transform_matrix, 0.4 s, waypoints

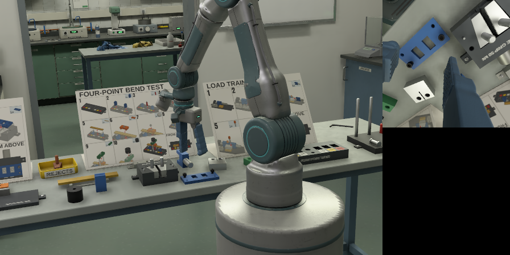R 418 154 103, 7 0 -100, 81 59 5, 66. Base. Camera -1154 523 637, 93 -23 -28, -25 -97 -4
matrix: -0.584 0.809 0.065 0.418 0.811 0.585 0.004 0.154 -0.035 0.055 -0.998 0.103; gripper: 0.066
base: 0.000 0.000 0.000

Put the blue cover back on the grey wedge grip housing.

matrix: -0.164 0.983 0.088 0.416 0.986 0.164 0.005 0.130 -0.010 0.088 -0.996 0.096
